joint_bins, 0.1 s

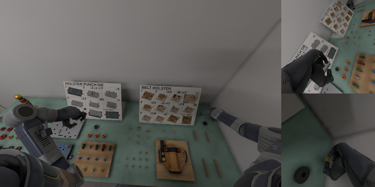R joints 52 64 -124 38 34 -24 50, 559 -549 15, -9 -41 -91, 98 -21 0, 6, tips 18 32 107, 18 61 108, 6 44 66, -9 41 59, -21 41 54. L joints 63 20 -16 110 48 -115 -60, 359 355 233, 0 0 -100, -78 63 0, 10, tips 17 -29 107, 18 -65 108, 6 -44 74, -10 -40 66, -22 -39 59. Torso joints 728. Base. Head 3 48. Camera 112 3 768, 67 4 -74, 5 -100 0

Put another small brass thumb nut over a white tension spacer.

132 135 127 139 131 123 128 6 128 128 128 128 128 128 128 128 128 128 128 128 128 128 128 128 127 128 128 128 129 127 28 128 128 128 128 128 128 128 128 128 128 128 128 128 128 128 129 128 128 128 128 128
